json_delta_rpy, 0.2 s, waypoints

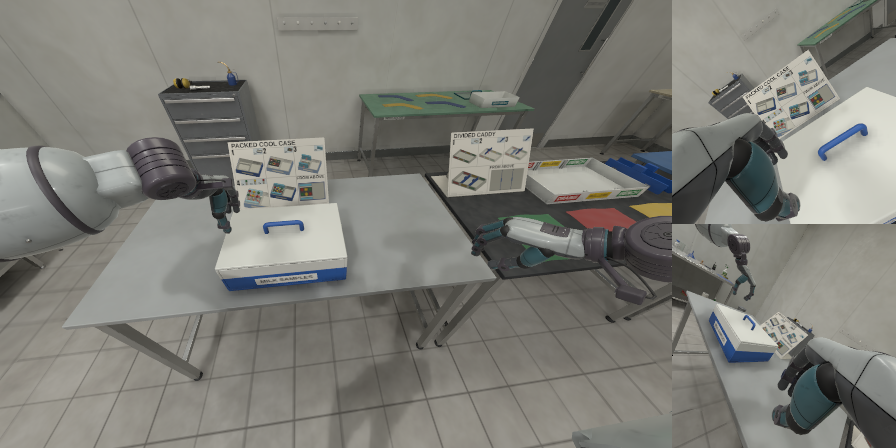R 455 -424 243, 28 22 -94, 74 57 35, 26, tips 21 35 154, 30 81 154, 6 81 154. L 665 230 259, 1 1 -100, -100 0 -1, 60, tips 21 -18 153, 30 -98 155, 5 -99 155. Base. Head -7 44. Camera 161 -9 685, 71 -9 -69, -12 -99 0

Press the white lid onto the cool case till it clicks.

{"right": {"position": {"x": 0.2, "y": -0.5, "z": -1.3}, "rotation": {"roll": 0.0, "pitch": 0.1, "yaw": 0.0}, "grip": 0.22, "thumb": {"thumb_x": 0.0, "thumb_y": -0.3, "thumb_z": -0.4}, "index": {"index_x": -0.1, "index_y": 0.4, "index_z": -0.1}, "middle": {"middle_x": 0.1, "middle_y": 0.6, "middle_z": -0.5}}, "left": {"position": {"x": -3.0, "y": 9.2, "z": -0.4}, "rotation": {"roll": 0.1, "pitch": 0.5, "yaw": -0.5}, "thumb": {"thumb_x": -0.2, "thumb_y": 0.3, "thumb_z": 0.2}, "index": {"index_x": -0.1, "index_y": 0.5, "index_z": -0.1}, "middle": {"middle_x": 0.0, "middle_y": -0.1, "middle_z": 0.0}}, "head": {"pan": 0.1, "tilt": 0.0}}
